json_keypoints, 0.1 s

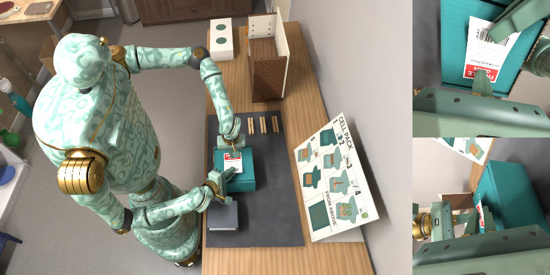R 445 -47 121, 61 72 -34, -1 -43 -90, 11. L 449 40 110, 1 -1 -100, -100 -1 -1, 0. Base. Camera 471 -601 1158, -11 57 -81, 99 2 -12
{"right": {"points": [372.6, -132.9, 162.2, 445.5, -40.2, 135.3, 445.2, -53.5, 106.9]}, "left": {"points": [448.3, 40.9, 230.1, 439.3, 39.7, 110.0, 459.3, 40.0, 110.2]}, "base": [0.0, 0.0, 0.000]}

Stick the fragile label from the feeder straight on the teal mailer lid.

{"right": {"points": [368.7, -144.1, 165.2, 441.7, -51.5, 137.9, 441.3, -64.8, 109.6]}, "left": {"points": [448.8, 41.5, 226.2, 439.6, 39.8, 106.1, 459.6, 40.0, 106.3]}, "base": [0.1, 0.0, 0.000]}
